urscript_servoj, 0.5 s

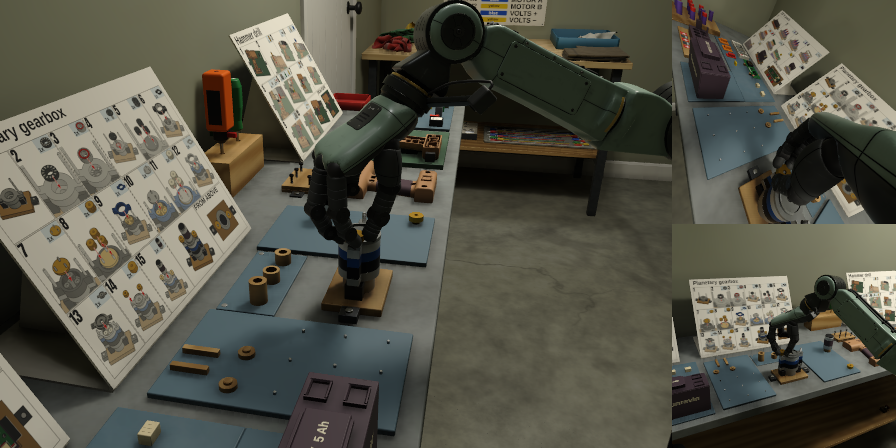R joints 10 4 112 12 -81 -18, 582 -23 105, 0 0 -100, 98 18 0, 11, tips 20 40 148, 30 65 149, 8 75 149, -13 49 75. Torso joints 766. Camera 754 659 437, -19 -89 -42, -98 21 0
servoj([0.1659, 0.0706, 1.9527, 0.2085, -1.4100, -0.3159])
rq_move(231)
set_thumb([0.020, 0.040, 0.148])
set_index([0.030, 0.065, 0.149])
set_middle([0.008, 0.075, 0.149])
set_ring([-0.013, 0.049, 0.075])
set_torso([0.766])

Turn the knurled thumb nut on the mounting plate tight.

servoj([0.0590, 0.0501, 1.9789, -0.0838, -1.3911, 0.1335])
rq_move(255)
set_thumb([0.024, 0.074, 0.133])
set_index([0.027, 0.052, 0.143])
set_middle([0.007, 0.056, 0.140])
set_ring([-0.013, 0.050, 0.069])
